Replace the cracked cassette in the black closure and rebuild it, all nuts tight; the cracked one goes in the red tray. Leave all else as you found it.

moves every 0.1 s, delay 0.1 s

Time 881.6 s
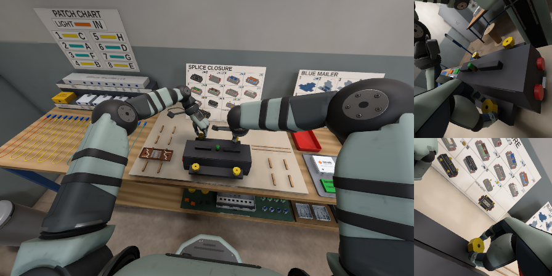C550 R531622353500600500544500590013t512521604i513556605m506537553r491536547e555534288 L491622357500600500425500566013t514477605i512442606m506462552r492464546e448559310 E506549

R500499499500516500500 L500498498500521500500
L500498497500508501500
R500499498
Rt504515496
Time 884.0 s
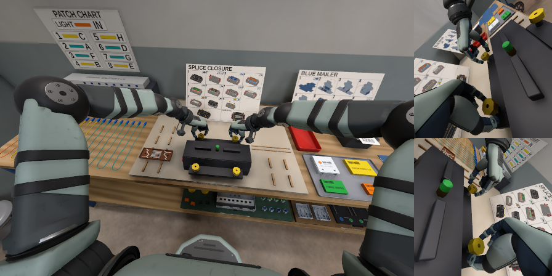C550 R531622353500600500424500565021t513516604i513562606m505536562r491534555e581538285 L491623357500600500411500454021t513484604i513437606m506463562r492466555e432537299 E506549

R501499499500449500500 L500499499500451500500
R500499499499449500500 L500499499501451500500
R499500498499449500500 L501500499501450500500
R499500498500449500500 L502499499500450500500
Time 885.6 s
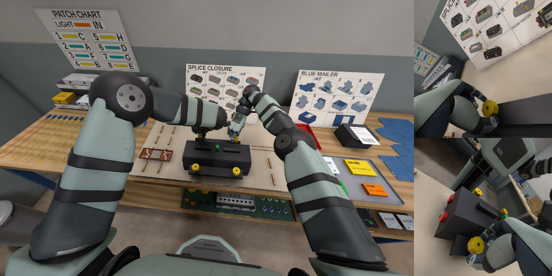C550 R531622354500600500439500421020t513517604i513562606m505536562r491534555e554572301 L491623357500600500548500412020t513483604i513438606m506463563r492466555e465535296 E506549

Rt500504500i500499499 L500499499t500496500i500504500
Rt500504500i500499499 L500499499500501500500t500498500i500502500
R501499497500501500500t500504500 Lt500493498i501507498m500500498r500500499
R500499497500502500500t500504500i500499500 L500499499500502500500t501487496i502512496m500500497r500500497
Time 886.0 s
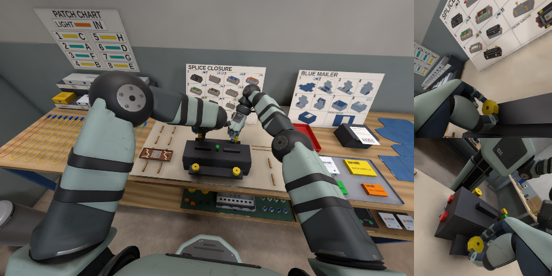C550 R531622354500600500439500421014t513523604i512561605m505536562r491534555e554573302 L491623357500600500547500412015t513480605i513443606m506463562r492466555e465535296 E506549

R500499497500504500500t500501500i500496500 L500499499500504500500t501487496i502513496
R501499497501513499500t500506498i501490498m500500499r500500499 L500499499500513499500t501486497i502514496m500500497
R500499497501528499500t501511496i502485496m500500497r500500497 L499499500500527499500r500500498
R500499497500541500500t501512496i502485496 L499498500501539500500m500500497r500500498
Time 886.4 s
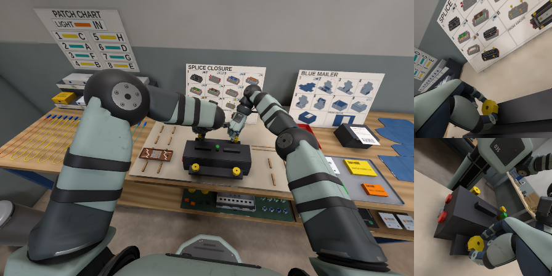C550 R531622354500600500433500426012t513524604i512561606m505536562r491534555e557569301 L491623357500600500539500408013t513479604i513444605m506463559r492466552e462534296 E506549

R500499498500548501500t502513496i502485496m500500497 L499498500501546500500i501513496r500500498
R500499498500551501500m500500497r500500498 L499499500500549500500e449502502
R500499498501552500500r500500498 L499498500500550500500m500500498r500500498
R500499498500552500500i501487497m500500497r500500498 L499498500500550500500
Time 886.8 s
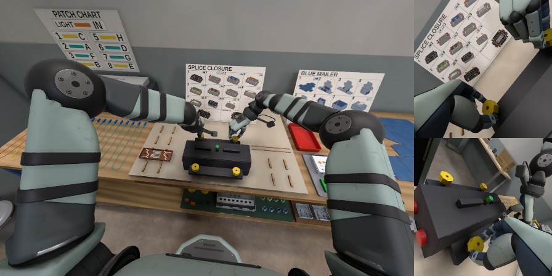C550 R531622354500600500402500482011t512524604i513559605m505536558r491534552e572551294 L491623357500600499478499402013t514479604i512444605m506463557r492466550e444531296 E506549

R500499498500551500500r500501498 L499498500501550500500
R500499499501551500500e506477484 L499499500501550500500t499486496m500500498r500499499
R499500499501551499500t504514496m500500498r500501498 L499499500500551500500
R499500499501551499500 L499498500500551500500
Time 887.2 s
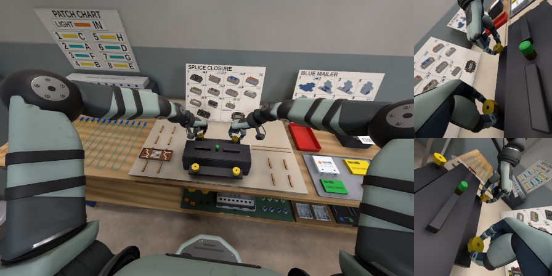C550 R531622354500600499416500554012t512523604i513558605m505536555r491535549e580539285 L491623357499600500419500441013t514479605i512444605m506463555r492466548e432536298 E506549

R499499499501551500500 L499499500500551500500m500499499r500499499
R499499499501551500500m500501499r500501499 L500499499500550500500
R498500500500551500500 L500499499499550500500
R498500500500551500500 L500499499499550501500
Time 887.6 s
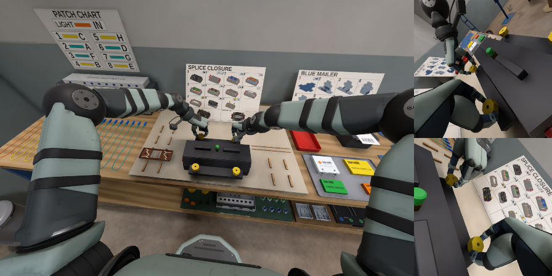C550 R532622353500600500482500598012t513523604i513558605m505537553r491536548e568531284 L491623357500600501402500519013t514478604i512443605m506462553r492464547e439548306 E506549

R498499500501552499500 L500499498500551501500t497487497
R498499500501548499500 L500499498500547500500
R498499500501541500500 L499499498500540501500
R498499500500529500500 L500499498500527501500
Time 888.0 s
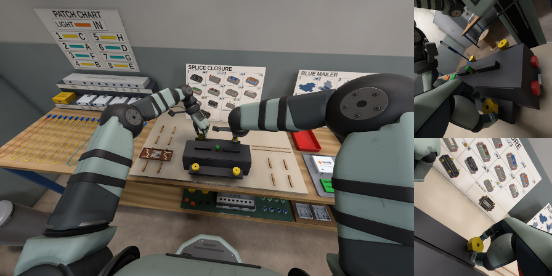C550 R532622353500600500550500587012t512523604i513558605m505537553r491536547e549533288 L491623358501600500436500577013t513477604i512442605m506462553r492464547e454566311 E506549

R499499500500514500500 L501499497500513501500
R499499500500504500500
hold
Lt499489497i503516496
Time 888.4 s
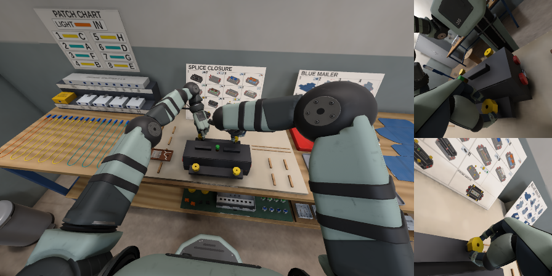C550 R531622353500600500565500576012t512523604i513558605m505537553r491536547e545535288 L491623358501600501451500587013t513477604i512442605m506462553r492464547e457570311 E506549

Rt502508499i501494499 Lt499495498i501508498
R499500500t501500500i500500501 Lt500499500i500499500
Rt500499500i500501500 Lt500501500
L500499498i500499500
